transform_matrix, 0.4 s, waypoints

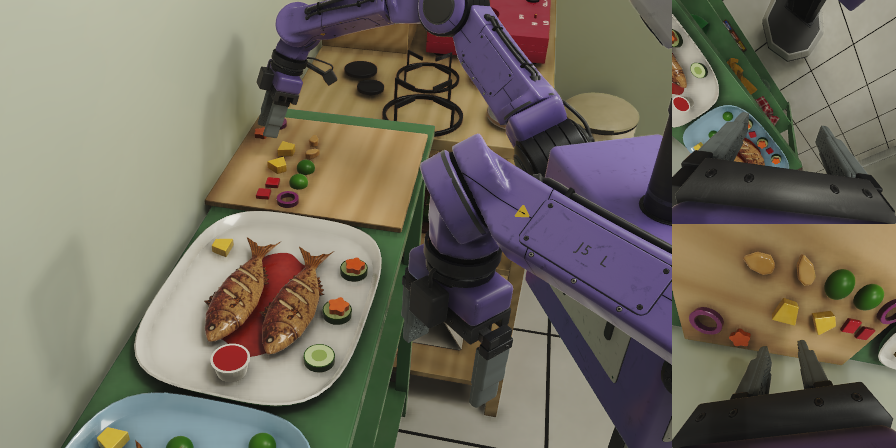R 450 -695 75, 34 6 -94, -9 100 3, 38. L 369 139 266, 0 0 -100, -37 93 0, 94. Base. Camera 589 638 844, -16 -78 -61, -98 21 0
right matrix: -0.936 -0.092 0.340 0.450 -0.078 0.995 0.055 -0.695 -0.344 0.025 -0.939 0.075; gripper: 0.038
left matrix: -0.927 -0.375 0.003 0.369 -0.375 0.927 0.003 0.139 -0.004 0.002 -1.000 0.266; gripper: 0.094
base: 0.000 0.000 0.000

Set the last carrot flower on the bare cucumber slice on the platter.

right matrix: -0.918 -0.130 0.375 0.454 -0.120 0.991 0.052 -0.764 -0.378 0.002 -0.926 0.059
left matrix: -0.927 -0.375 0.002 0.370 -0.375 0.927 0.004 0.139 -0.003 0.003 -1.000 0.266
